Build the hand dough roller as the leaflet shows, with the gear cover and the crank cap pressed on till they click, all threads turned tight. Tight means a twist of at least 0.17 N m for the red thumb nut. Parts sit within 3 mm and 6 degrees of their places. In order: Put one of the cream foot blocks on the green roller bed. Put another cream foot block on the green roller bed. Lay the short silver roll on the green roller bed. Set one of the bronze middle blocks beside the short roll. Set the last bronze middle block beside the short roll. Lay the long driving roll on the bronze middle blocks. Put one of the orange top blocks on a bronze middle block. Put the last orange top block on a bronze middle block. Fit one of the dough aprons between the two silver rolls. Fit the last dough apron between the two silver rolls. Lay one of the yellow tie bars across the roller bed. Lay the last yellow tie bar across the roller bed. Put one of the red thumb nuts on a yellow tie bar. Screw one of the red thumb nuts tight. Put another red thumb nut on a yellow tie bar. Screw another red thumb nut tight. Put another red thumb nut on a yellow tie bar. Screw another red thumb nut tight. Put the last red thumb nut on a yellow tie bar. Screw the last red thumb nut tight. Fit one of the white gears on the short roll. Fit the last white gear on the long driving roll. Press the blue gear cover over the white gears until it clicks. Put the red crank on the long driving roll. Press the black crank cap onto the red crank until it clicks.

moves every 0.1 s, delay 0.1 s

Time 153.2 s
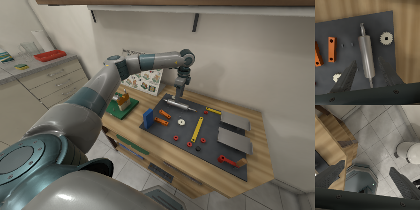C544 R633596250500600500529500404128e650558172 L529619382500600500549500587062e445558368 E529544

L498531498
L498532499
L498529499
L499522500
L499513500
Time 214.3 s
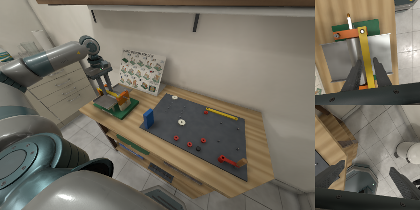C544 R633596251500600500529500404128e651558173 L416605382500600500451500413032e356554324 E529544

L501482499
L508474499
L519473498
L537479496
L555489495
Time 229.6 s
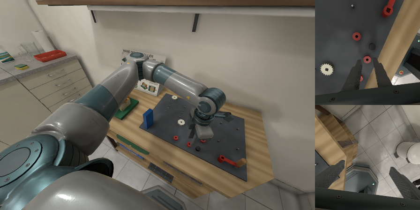C544 R633596250500600500529500404128e650558173 L535626310500600500501500400032e470554365 E529544

hold
hold
L498506500500500500515
L497514500
L496521500
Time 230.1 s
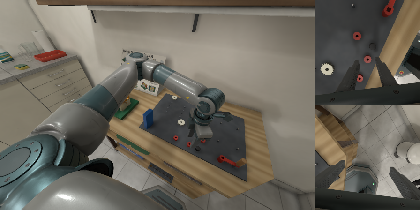C544 R633596250500600500529500404128e650558173 L535627310500600500501500400047e470554365 E529544

L497523500
L498520500
L498516499500500500500
L498509499
hold
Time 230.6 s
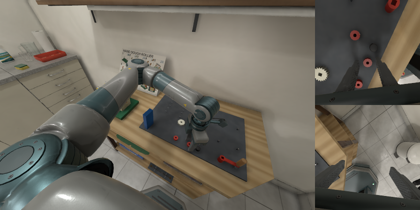C544 R633596250500600500529500404128e650558173 L534636310500600500501500400047e470561365 E529544

L499500500
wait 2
L499499500500500500460
L499499500500500500460
L499499500500500500460
L499500499500500500490
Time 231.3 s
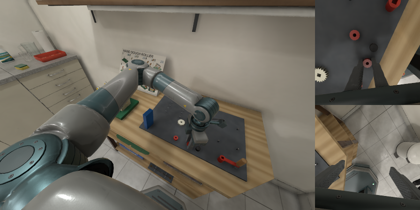C544 R633596250500600500529500404128e650558173 L534636311500600500501500400024e469561365 E529544

L499493500500500500490
L498482500500499500490
L491470505500496500500
L478462511500490500500e474473506
L463460520500482500500e455469508
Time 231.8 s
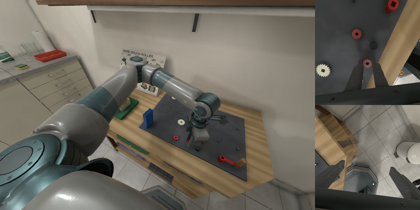C544 R633596250500600500529500404128e650558173 L533630311500600500504500400024e469558365 E529544

L451459528500474500500
L443460532500468500500
L439461534500463501500
L438463535500459501500
L437466536500456501500
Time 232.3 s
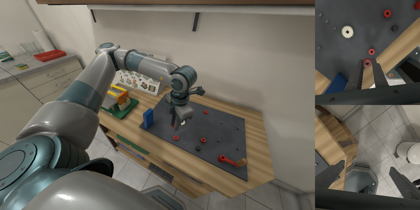C544 R633595250500600500529500404128e650558173 L511612324501600500546500411024e442545368 E529544

L436469536500455501500e415484483
L434473537500453501500e416488477
L433476538500453501500e418494472
L432480539500453501500e423502468
L432483539500454501500e428506465
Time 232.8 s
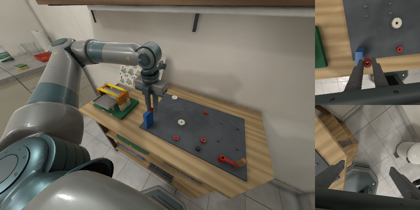C544 R633596250500600500529500404128e650558173 L484600340501600500592499460024e405540360 E529544

L432486539500455501500e433507462
L431489540500457501500
L431491540500460501500
L432493540500464501500
L434495538501469501500
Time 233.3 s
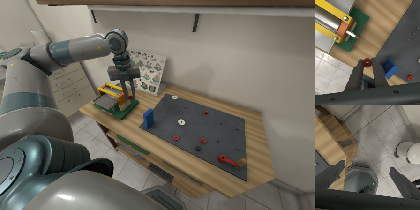C544 R633596250500600500529500404128e651558173 L455595358501600499597499524024e375544343 E529544

L444496532501476501500
L458497523501484501500
L475498514501491502500
L488500507
L496500503500499501500
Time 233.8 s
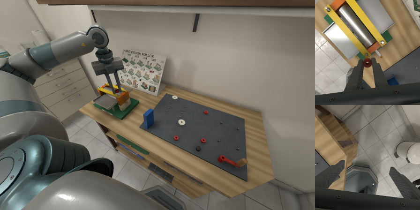C544 R633595251500600500529500404128e651558173 L436593369501600500586500551024e363549332 E529544

hold
hold
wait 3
L500499498
hold
L500499498
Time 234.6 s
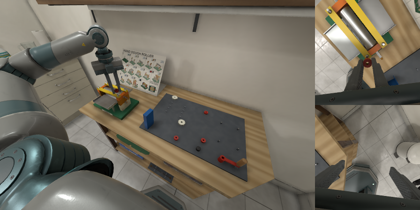C544 R633596251500600500529500404128e651558173 L435594370500600500586500551024e363549332 E529544

hold
hold
L498505502
L497511504501500500500
L496514504
L498512502
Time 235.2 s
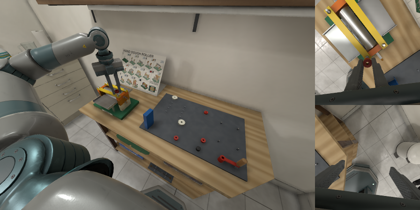C544 R633596251500600500529500404128e651558173 L435596370500600500586500551024e363549332 E529544

L499510501
L499509499
L499508499
L500508499
hold
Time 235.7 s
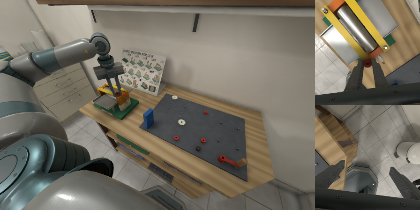C544 R633596251500600500529500404128e651558173 L435601371500600500586500551024e362550331 E529544

hold
hold
L500502499500523500500
L500502499500545500500
L500501499500562500500
L501501499500567500500e501498500
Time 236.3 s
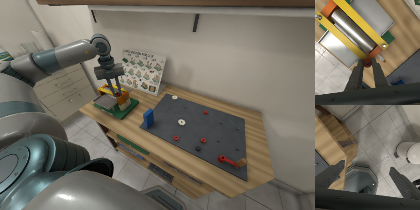C544 R633596251500600500529500404128e651558173 L435601371500600500595500531024e362551331 E529544

L501501499500568500500
L501501499500568500500
L502501499500568500500
L502501498500568500500
L502501498500568500500
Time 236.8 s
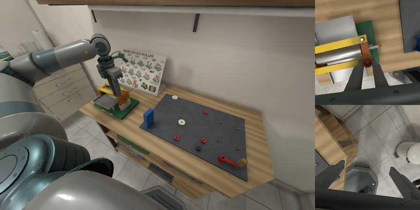C544 R633595251500600500529500404128e651558173 L434601371500600500577500437024e362551331 E529544

L502501498500568499500
L503501498500568499500
L503501497499568500500e501499501
L503501497499568500500
L503501497499568500500
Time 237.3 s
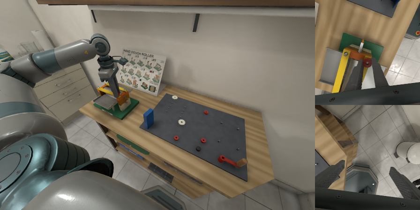C544 R633595251500600500529500404128e651558173 L434601371500600501488501401024e362551331 E529544

L503501496499568500500
L503501496499568500500
L503501496499569500500e502498501
L502501496499569500500
L502501496499568500500
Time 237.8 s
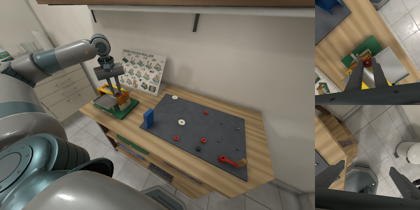C544 R633596250500600500529500404128e651558173 L434601372500600501409500458023e362551330 E529544

L502501495499568500500
L501500495499568501500
L501500495499565501500
L501500496499546501500
hold
